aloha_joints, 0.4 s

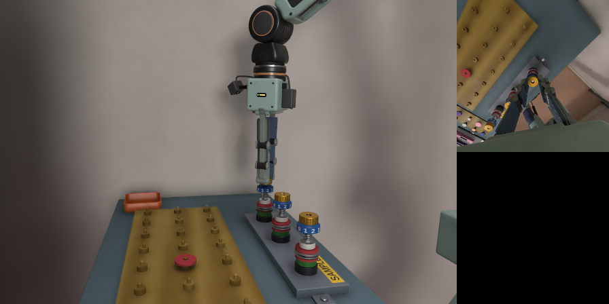R joints 22 14 -20 111 6 56 168, 359 -274 972, 0 0 -100, -56 -83 0, 26. Torso joints 304. Base. Camera 568 377 1125, -19 -97 -17, -98 20 1
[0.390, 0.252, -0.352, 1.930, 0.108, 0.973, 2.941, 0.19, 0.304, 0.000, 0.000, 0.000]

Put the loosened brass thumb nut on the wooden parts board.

[0.474, 0.247, -0.257, 1.930, 0.077, 0.971, 2.607, 0.15, 0.304, 0.000, 0.000, 0.000]
